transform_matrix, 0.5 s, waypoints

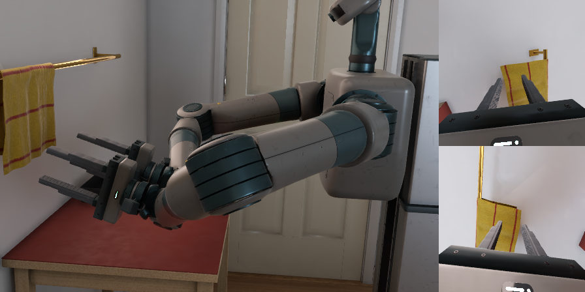R 710 175 258, 95 0 30, 30 0 -95, 55. L 711 331 259, 96 0 29, -29 0 96, 55. Base. Camera 275 1257 539, 10 -97 -23, -99 -11 3
right matrix: -0.003 0.298 0.954 0.710 -1.000 -0.002 -0.003 0.175 0.002 -0.954 0.298 0.258; gripper: 0.055
left matrix: -0.003 -0.290 0.957 0.711 1.000 -0.001 0.003 0.331 0.000 0.957 0.290 0.259; gripper: 0.055
base: 0.000 0.000 0.000

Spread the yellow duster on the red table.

right matrix: -0.002 0.299 0.954 0.710 -1.000 0.000 -0.002 0.172 -0.001 -0.954 0.299 0.258
left matrix: -0.004 -0.290 0.957 0.711 1.000 -0.005 0.003 0.328 0.004 0.957 0.290 0.260
base: 0.000 -0.001 0.000
